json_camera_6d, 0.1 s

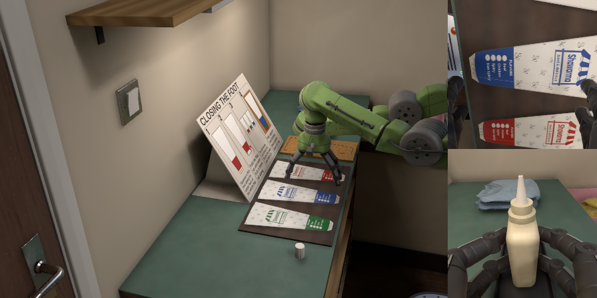R 363 -113 1760, 35 -13 93, 94 11 -34, 23, tips 18 -19 146, 18 20 147, -18 20 146, -18 -18 146. L 267 79 1374, 6 88 46, -93 -12 34, 126, tips 19 74 147, 18 -74 147, -18 -74 146, -18 74 147. Base. Camera 1572, -6 -88 -46
{"right": {"position": [0.363, -0.113, 1.760], "rotation": [0.060, -0.985, -0.159, 0.935, 0.111, -0.335], "gripper": 0.023, "thumb": [0.018, -0.019, 0.146], "index": [0.018, 0.020, 0.147], "middle": [-0.018, 0.020, 0.146], "ring": [-0.018, -0.018, 0.146]}, "left": {"position": [0.267, 0.079, 1.374], "rotation": [-0.354, 0.453, -0.818, -0.933, -0.115, 0.340], "gripper": 0.126, "thumb": [0.019, 0.074, 0.147], "index": [0.018, -0.074, 0.147], "middle": [-0.018, -0.074, 0.146], "ring": [-0.018, 0.074, 0.147]}, "base": [0.000, 0.000, 0.000]}

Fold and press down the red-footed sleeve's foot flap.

{"right": {"position": [0.363, -0.110, 1.761], "rotation": [0.062, -0.985, -0.158, 0.936, 0.113, -0.333], "gripper": 0.008, "thumb": [0.018, -0.016, 0.145], "index": [0.018, 0.016, 0.146], "middle": [-0.018, 0.016, 0.146], "ring": [-0.018, -0.014, 0.145]}, "left": {"position": [0.268, 0.079, 1.374], "rotation": [-0.354, 0.453, -0.818, -0.933, -0.115, 0.340], "gripper": 0.126, "thumb": [0.019, 0.074, 0.146], "index": [0.018, -0.074, 0.147], "middle": [-0.018, -0.074, 0.146], "ring": [-0.018, 0.074, 0.146]}, "base": [0.000, 0.000, 0.000]}
